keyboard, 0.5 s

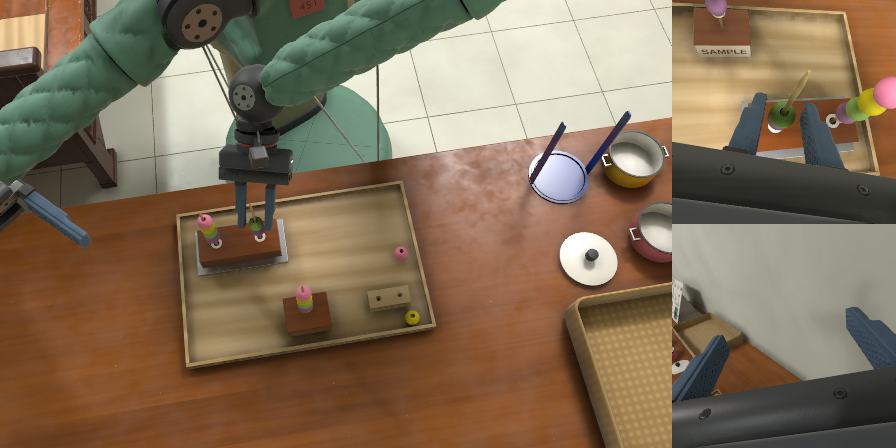R -297 560 191, 83 7 -56, -55 -14 -83, 110. L -144 938 421, -7 71 -70, -99 0 10, 33. Camera 1048, -1 91 40, 100 1 0

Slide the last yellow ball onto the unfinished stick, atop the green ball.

L> d4 r5 w12 q1
